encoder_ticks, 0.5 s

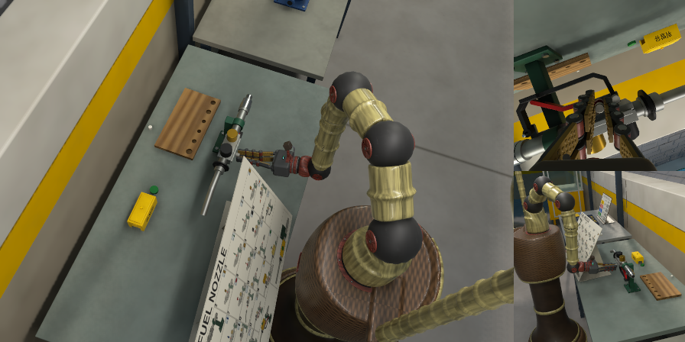R joints 64 54 46 88 117 82 11, 468 -343 133, 98 1 -21, 6 95 31, 13. Torso joints 425. Base. Camera 366 435 1556, 2 -46 -89, -97 -23 9
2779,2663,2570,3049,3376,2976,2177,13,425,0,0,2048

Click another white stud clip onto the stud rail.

2755,2664,2566,3040,3402,2973,2177,7,425,0,0,2048
